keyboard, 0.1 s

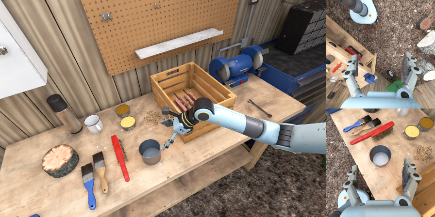R -54 594 422, -68 73 6, 8 0 100, 104. L -10 272 -311, 0 100 0, -33 0 -94, 104. Camera 771, -6 71 70, 100 9 0

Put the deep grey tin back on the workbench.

esc
